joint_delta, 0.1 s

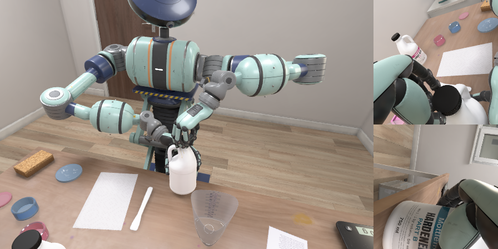R joints 77 14 -103 118 7 -40 3, 417 189 827, 77 40 -49, -46 89 1, 84, tips 15 -4 124, 20 94 126, 3 96 125, -12 95 122. L joints 128 69 -118 134 -91 51 -155, 429 196 949, 2 -1 -100, -74 67 -3, 16, tips 13 -28 124, 25 -69 127, 5 -49 121, -10 -43 56. Torso joints 284. Camera 943 304 1348, -83 -17 -53, -23 97 5

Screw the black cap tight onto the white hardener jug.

R502498497496505503498485t500532500i501482501m501490500r500496500 L503500503498508503497499t501499499i501501500m500498500r500500500
